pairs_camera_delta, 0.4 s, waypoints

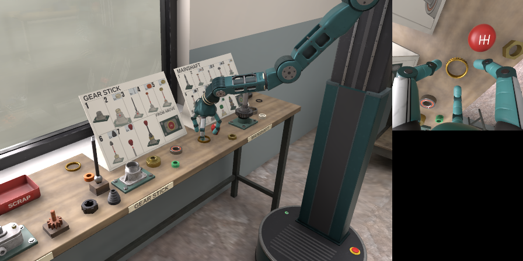R 38 9 1505, -2 88 47, 75 32 -58, 72, tips 0 -45 153, 39 22 152, -38 22 153. Base. Camera 739, 2 -89 -46

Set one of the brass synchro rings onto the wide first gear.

position x=-2 y=+16 z=+6 rotation rx=+0.0 ry=-0.1 rz=+0.1 grip=-15 thumb thumb_x=+0 thumb_y=+8 thumb_z=+0 index index_x=-5 index_y=-3 index_z=+0 middle middle_x=+8 middle_y=-5 middle_z=+0 | base forward=+0 left=+0 turn_left=+0.0
